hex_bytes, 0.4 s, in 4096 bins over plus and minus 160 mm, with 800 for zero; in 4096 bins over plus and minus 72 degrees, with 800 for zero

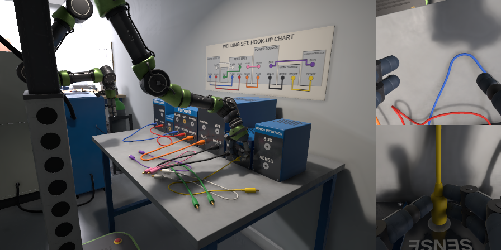R 231 372 955, 7 100 6, -64 0 77, 10, tips 0 -14 144, 12 12 146, -12 14 146. L -445 226 1314, 5 100 2, -30 0 95, 84, tips 0 51 145, 12 -50 146, -12 -50 147. Base. Camera 1230, 0 22 97, 100 0 0

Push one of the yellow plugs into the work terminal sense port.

7B2800802800800800FFF8008277DA8007DA7E78007D97ED80B7FE7FD800800800535800800800800800800800800800800800800
